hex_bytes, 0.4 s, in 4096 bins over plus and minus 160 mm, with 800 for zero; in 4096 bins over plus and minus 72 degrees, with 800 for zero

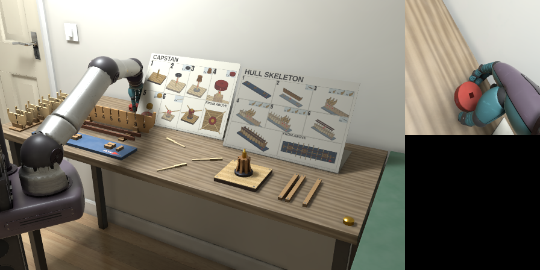R -314 622 1781, 0 100 -1, -7 1 100, 66, tips 15 6 124, 24 87 125, 6 87 125, -10 40 66, -21 39 59. Base. Camera 1439, 0 40 92, 100 1 0

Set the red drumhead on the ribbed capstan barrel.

80080080080080080073C8008618008007997FA80079F800800800800800800800800800800
